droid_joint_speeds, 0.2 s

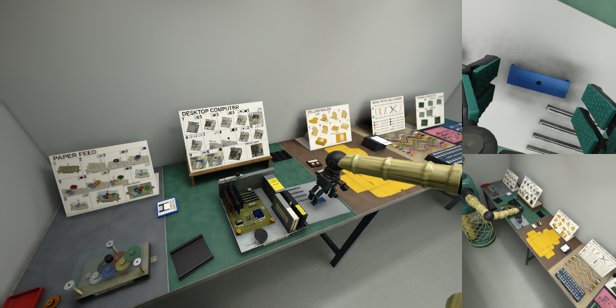R joints 120 76 40 104 -88 -68 -167, 634 -566 50, 0 0 -100, -21 98 0, 92. Torso joints 721. Base. Head -10 35. Camera 138 -17 726, 81 -14 -58, -17 -98 0

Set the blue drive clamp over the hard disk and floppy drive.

[-0.10, -0.06, -0.06, -0.05, 0.00, 0.14, 0.00, 0.18, 0.000, 0.000, 0.000, 0.00, 0.00, 0.00]
